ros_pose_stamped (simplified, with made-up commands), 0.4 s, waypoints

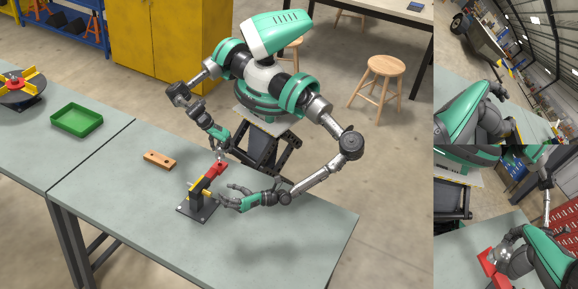R 369 80 201, 5 3 -100, -67 75 -1, 37, tips 16 21 124, 24 73 125, 6 72 125, -10 43 56, -22 41 51. L 518 260 191, 24 -97 -1, -97 -24 1, 45, tips 15 -17 124, 24 -76 125, 6 -77 125, -10 -40 66, -21 -39 60. Base. Camera 1394 1057 1482, -53 -52 -66, -71 70 2
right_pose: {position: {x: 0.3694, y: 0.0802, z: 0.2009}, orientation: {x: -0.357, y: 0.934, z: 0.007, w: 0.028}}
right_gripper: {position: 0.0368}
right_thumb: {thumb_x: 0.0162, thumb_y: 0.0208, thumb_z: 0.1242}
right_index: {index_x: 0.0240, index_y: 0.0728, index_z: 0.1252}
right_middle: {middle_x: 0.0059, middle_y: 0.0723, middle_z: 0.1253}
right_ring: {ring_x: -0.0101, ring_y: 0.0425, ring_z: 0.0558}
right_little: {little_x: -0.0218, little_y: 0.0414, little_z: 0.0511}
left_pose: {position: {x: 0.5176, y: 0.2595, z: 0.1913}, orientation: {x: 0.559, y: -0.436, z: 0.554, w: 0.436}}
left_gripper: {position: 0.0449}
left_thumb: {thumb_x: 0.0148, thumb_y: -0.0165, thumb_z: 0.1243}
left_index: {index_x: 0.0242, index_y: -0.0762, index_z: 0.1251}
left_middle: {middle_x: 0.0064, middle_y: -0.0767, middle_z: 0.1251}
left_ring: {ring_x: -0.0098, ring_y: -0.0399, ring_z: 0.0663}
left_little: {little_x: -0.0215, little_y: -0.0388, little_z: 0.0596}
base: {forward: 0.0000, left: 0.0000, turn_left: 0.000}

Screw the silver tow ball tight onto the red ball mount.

right_pose: {position: {x: 0.3691, y: 0.0821, z: 0.1948}, orientation: {x: -0.375, y: 0.927, z: -0.002, w: 0.006}}
right_gripper: {position: 0.0218}
right_thumb: {thumb_x: 0.0172, thumb_y: 0.0508, thumb_z: 0.1142}
right_index: {index_x: 0.0219, index_y: 0.0567, index_z: 0.1213}
right_middle: {middle_x: 0.0061, middle_y: 0.0564, middle_z: 0.1192}
right_ring: {ring_x: -0.0101, ring_y: 0.0431, ring_z: 0.0556}
right_little: {little_x: -0.0213, little_y: 0.0410, little_z: 0.0514}
left_pose: {position: {x: 0.5171, y: 0.2591, z: 0.1918}, orientation: {x: 0.559, y: -0.436, z: 0.554, w: 0.436}}
left_gripper: {position: 0.0447}
left_index: {index_x: 0.0242, index_y: -0.0763, index_z: 0.1251}
left_middle: {middle_x: 0.0067, middle_y: -0.0769, middle_z: 0.1250}
left_ring: {ring_x: -0.0098, ring_y: -0.0399, ring_z: 0.0660}
left_little: {little_x: -0.0213, little_y: -0.0388, little_z: 0.0597}
